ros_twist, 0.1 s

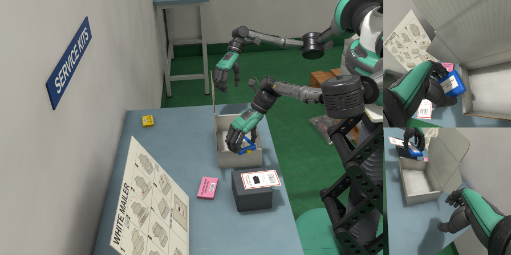R 499 -241 993, -5 18 -98, 70 71 9, 60, tips 15 9 125, 21 84 125, 4 85 125, -13 85 121, -28 86 109. L 490 130 971, -1 0 -100, -92 -39 1, 65, tips 14 -5 124, 20 -85 126, 4 -85 126, -12 -85 122, -27 -82 109. Base. Camera 600 1315 1830, 4 -83 -55, -100 0 -7

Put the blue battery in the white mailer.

right_twist: {linear: {x: 0.000, y: 0.000, z: 0.000}, angular: {x: 0.00, y: 0.00, z: 0.00}}
right_gripper: {position: 0.060}
right_thumb: {thumb_x: 0.000, thumb_y: 0.000, thumb_z: 0.000}
right_index: {index_x: 0.000, index_y: 0.000, index_z: 0.000}
right_middle: {middle_x: 0.000, middle_y: 0.000, middle_z: 0.000}
right_ring: {ring_x: 0.000, ring_y: 0.000, ring_z: 0.000}
right_little: {little_x: 0.000, little_y: 0.000, little_z: 0.000}
left_twist: {linear: {x: -0.004, y: -0.247, z: -0.016}, angular: {x: 0.08, y: 0.01, z: -0.49}}
left_gripper: {position: 0.050}
left_thumb: {thumb_x: 0.000, thumb_y: 0.000, thumb_z: 0.000}
left_index: {index_x: 0.000, index_y: 0.000, index_z: 0.000}
left_middle: {middle_x: 0.000, middle_y: 0.000, middle_z: 0.000}
left_ring: {ring_x: 0.000, ring_y: 0.000, ring_z: 0.000}
left_little: {little_x: 0.000, little_y: 0.000, little_z: 0.000}
cmd_vel: {linear: {x: 0.000, y: 0.000}, angular: {z: 0.00}}
